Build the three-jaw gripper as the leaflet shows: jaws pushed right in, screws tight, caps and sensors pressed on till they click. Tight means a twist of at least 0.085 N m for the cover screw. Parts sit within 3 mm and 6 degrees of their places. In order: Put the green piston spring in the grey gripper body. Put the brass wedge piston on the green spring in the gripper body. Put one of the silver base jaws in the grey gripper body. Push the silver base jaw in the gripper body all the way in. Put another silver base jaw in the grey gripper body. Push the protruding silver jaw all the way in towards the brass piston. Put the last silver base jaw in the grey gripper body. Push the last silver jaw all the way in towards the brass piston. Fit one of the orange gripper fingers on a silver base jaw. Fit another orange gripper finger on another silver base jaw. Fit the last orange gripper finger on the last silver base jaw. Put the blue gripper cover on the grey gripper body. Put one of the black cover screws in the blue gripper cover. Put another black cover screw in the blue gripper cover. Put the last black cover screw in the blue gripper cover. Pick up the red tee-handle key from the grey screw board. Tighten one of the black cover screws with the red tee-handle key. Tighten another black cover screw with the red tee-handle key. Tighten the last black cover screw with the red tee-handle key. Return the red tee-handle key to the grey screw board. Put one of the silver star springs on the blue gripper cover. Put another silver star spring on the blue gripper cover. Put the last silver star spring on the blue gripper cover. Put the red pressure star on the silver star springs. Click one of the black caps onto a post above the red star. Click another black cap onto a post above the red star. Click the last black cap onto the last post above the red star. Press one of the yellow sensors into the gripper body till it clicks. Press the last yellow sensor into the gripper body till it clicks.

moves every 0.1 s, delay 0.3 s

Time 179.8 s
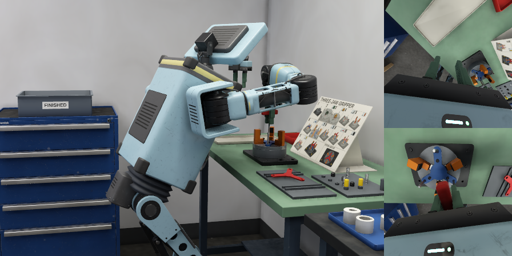C510 R585582761500600500563500422017e604538686 L562549843500600500577500436038e494527862

R500500501499467499500e500501500
R500503500499482500500
R500506500500494500500
R500507500
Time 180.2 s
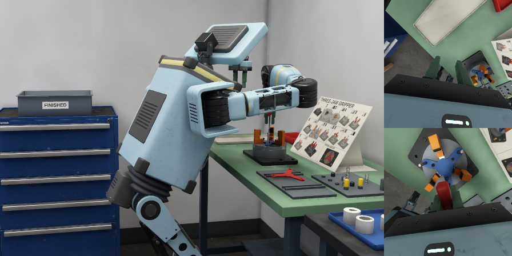C510 R586582761500600500596500472017e604540687 L562549843500600500577500436038e494527862

R500506500500504500500
R500504499500524500500
R500502499500547500500
R500502499500558500500e500494497
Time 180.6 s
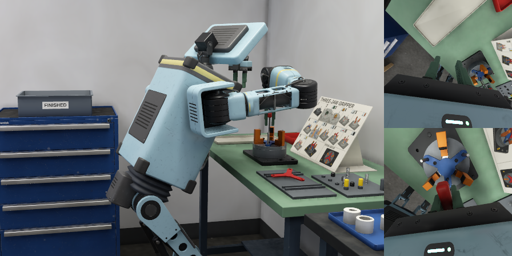C510 R586584761500600500598500482017e604541687 L562549843500600500577500436038e494527862

R500502499500559500500
R499502499500559500500
R499502499500560500500e499491497
R499502500500560501500
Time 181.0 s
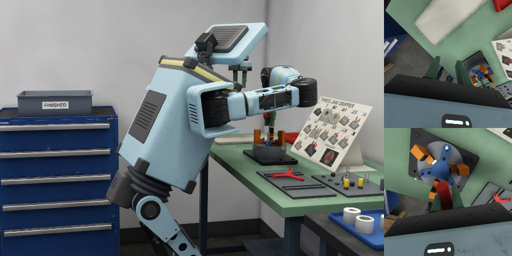C510 R585584761500600500557500418017e604539686 L562549843500600500577500436038e495528862

R499502500500560501500
R499502500500559500500
R499502500500559500500
R499502500500559500500e498491499
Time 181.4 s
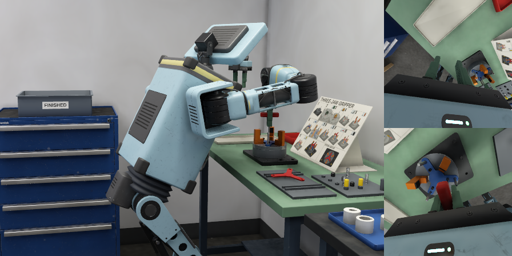C510 R585584761500600500482500402017e604536686 L562549843500600500577500436038e494527862

R499502501500560500500
R499502501500560500500
R499502501501560500500e497489499
R499502501501559500500
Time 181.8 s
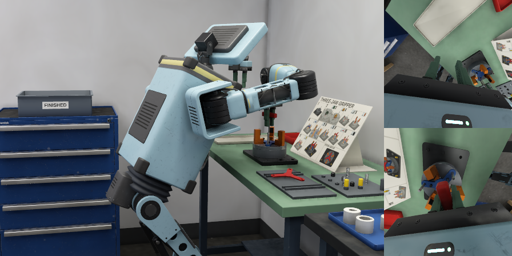C510 R585584761500600500408500461017e603532686 L562549843500600500577500436038e494527862

R500502501501559501500
R500502501500559501500
R500502501500559500500e495487501
R500502501500559500500
